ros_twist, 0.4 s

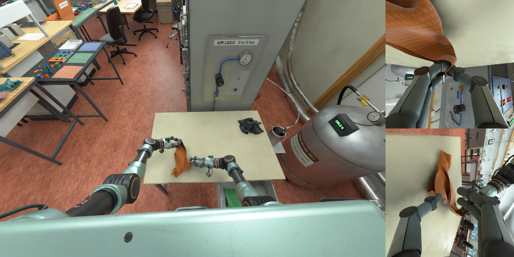R 428 -19 846, 21 88 -42, 10 41 91, 28, tips 0 -23 146, 12 22 146, -12 22 147. L 588 71 855, 44 -66 -61, 82 57 -2, 0, tips 0 4 145, 12 -2 147, -12 0 146. Base. Head -3 55. Camera 126 -4 1666, 57 -3 -82, -5 -100 0

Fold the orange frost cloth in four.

right_twist: {linear: {x: -0.022, y: 0.001, z: -0.010}, angular: {x: -0.09, y: -0.17, z: -0.02}}
right_gripper: {position: 0.019}
right_thumb: {thumb_x: 0.000, thumb_y: 0.013, thumb_z: -0.001}
right_index: {index_x: 0.000, index_y: -0.013, index_z: 0.000}
right_middle: {middle_x: 0.000, middle_y: -0.013, middle_z: 0.000}
left_twist: {linear: {x: 0.000, y: 0.000, z: 0.000}, angular: {x: 0.00, y: 0.00, z: 0.00}}
left_gripper: {position: 0.000}
left_thumb: {thumb_x: 0.000, thumb_y: 0.000, thumb_z: 0.000}
left_index: {index_x: 0.000, index_y: 0.000, index_z: 0.000}
left_middle: {middle_x: 0.000, middle_y: 0.000, middle_z: 0.000}
cmd_vel: {linear: {x: 0.000, y: 0.000}, angular: {z: 0.000}}
head: {pan: 0.00, tilt: 0.00}
